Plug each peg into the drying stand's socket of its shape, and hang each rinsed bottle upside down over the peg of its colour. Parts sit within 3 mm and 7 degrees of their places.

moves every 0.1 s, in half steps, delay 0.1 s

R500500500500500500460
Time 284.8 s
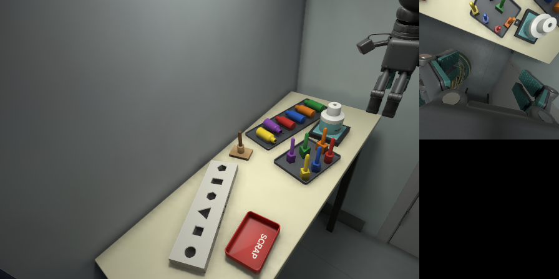C539 R593584374500600501563499578112e597465271

R495504509502500501460
R485514521502502504460
R471526541505504507460
R459538562508504510460
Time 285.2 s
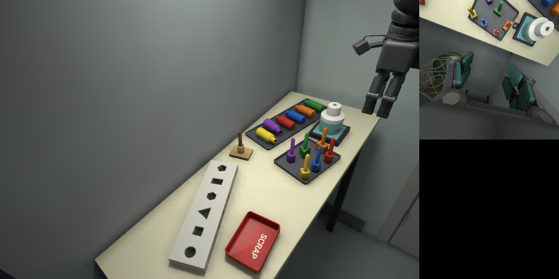C539 R591586377498600502564500577067e597465273

R453546572510504511471e490524568
R449550575512504512500e488528572
R451554571511506513500e495528571
R459558562511506513500e503528569
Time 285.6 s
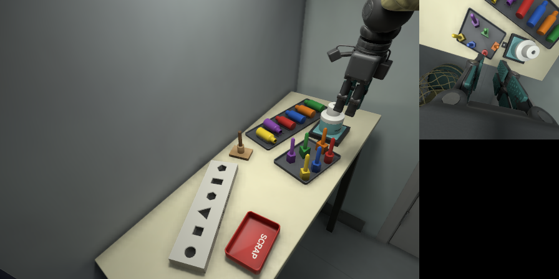C539 R580597393490599509567499575030e595470288

R467564548511504513500e509524563
R478566534512504512500
R487556518508504510500
R495540504
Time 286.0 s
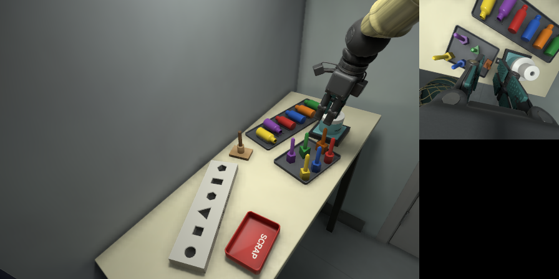C539 R574611403483597516569500572030e596476302

R498524499
R499512497
hold
R500502500
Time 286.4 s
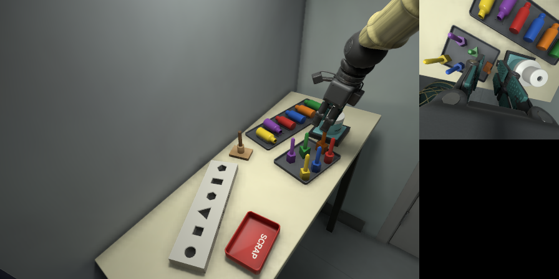C539 R574616403481597517570500572030e598478307

R500500500
hold
hold
hold
R500502500
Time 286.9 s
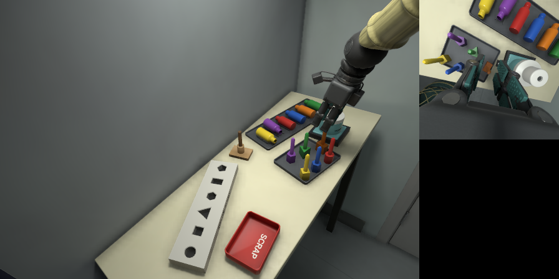C539 R574616403481597518570500572030e598478307

R498510503
R496518507
R495522509501498498500
R496520507
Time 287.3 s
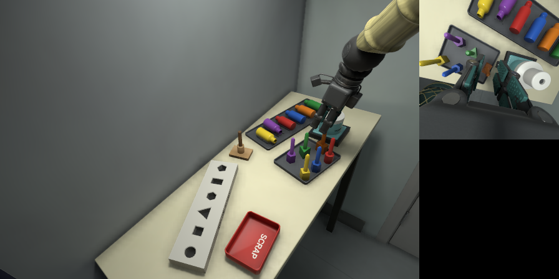C539 R573619404481597518569500572030e598479309

R498524503
R502528501
R503522499e497508512
R501512498e497504505
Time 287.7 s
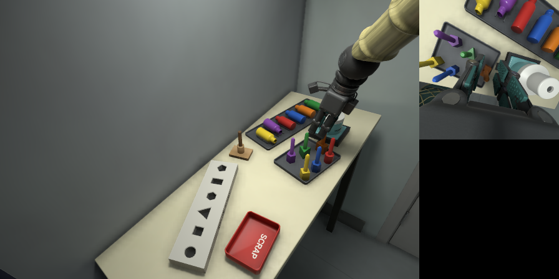C539 R573625405482597518569500572030e597482313

Re499502502
R498498499
R498498499500500500470
R500500500
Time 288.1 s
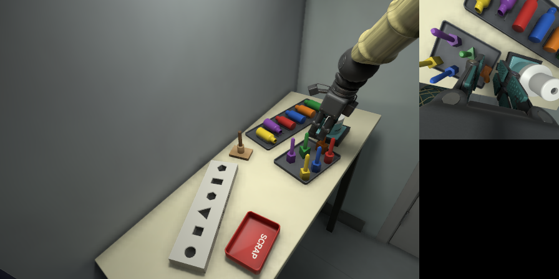C539 R573625405482597518569500572030e597483313

R500500500
hold
hold
hold
hold
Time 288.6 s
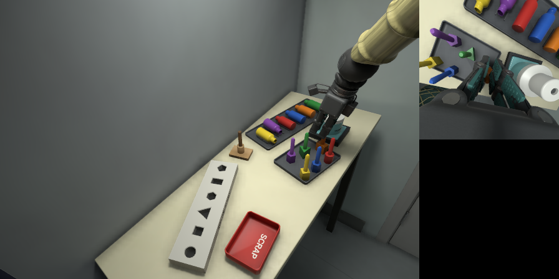C539 R573626405482597518569500572010e597483314

hold
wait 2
R500478500
R498452499502498501500
R498420496500492500500
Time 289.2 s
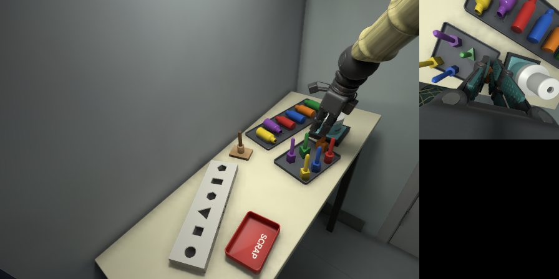C539 R573622405482597518569500573010e597482313

R494402494500484500500e512464452
R476398490500480500500e510468448
R454410484500476500500e504474454
R428438476498476499500e489488463
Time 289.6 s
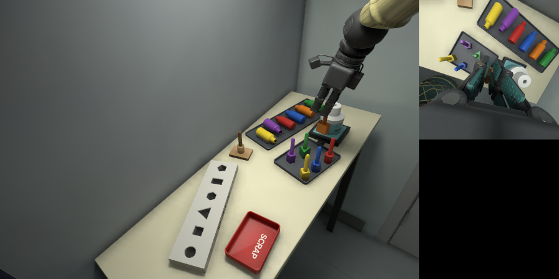C539 R569602403479597516559499581010e600474302

R407468469498478499500e476502474
R397496465500478500500e468512484
R396512464501480503500e464516490
R398518464499482502500
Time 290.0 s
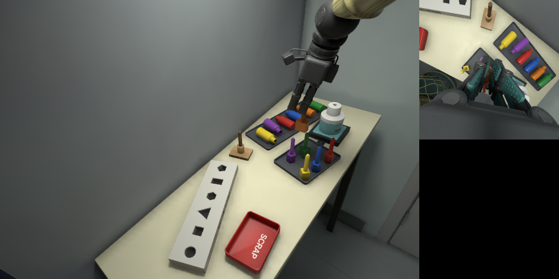C539 R549596397478597512544499590010e595474295

R397520465499484502500
R397522465499484502500
R400518465501482503500e460528493
R400518465501482503500
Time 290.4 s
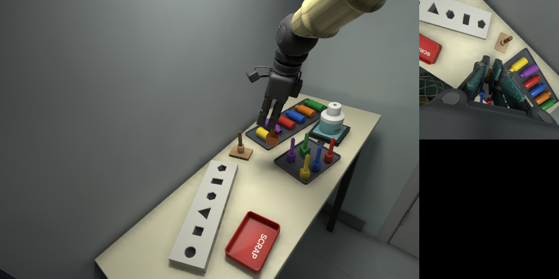C539 R526601389476597508532500595010e586479294

R398518464500482500500
R398520464500484500500
R402520466499484502500e457536498
R410520468501484503500
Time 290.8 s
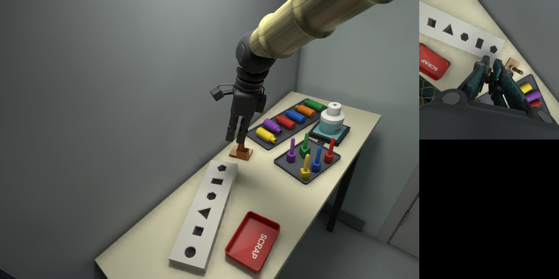C539 R504605381476597505519500598010e576487293

R421526472501484503500
R439532478499486502500
R457536486499490502500
R479536492502494501500
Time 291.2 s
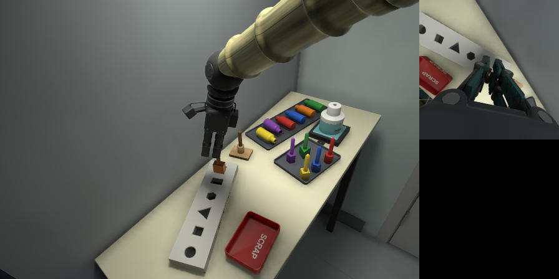C539 R488612376475597502508500600010e568495294

R495530497502496501500
R501522498
R500510500
R500502500
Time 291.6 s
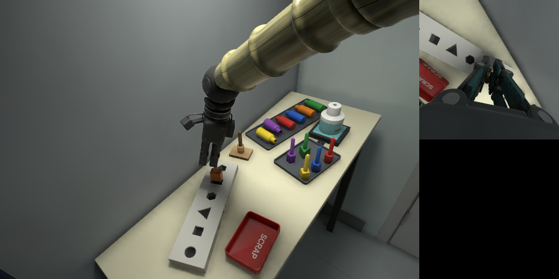C539 R486618375474597502506500600010e566498296

hold
R500500500
R500500500
hold
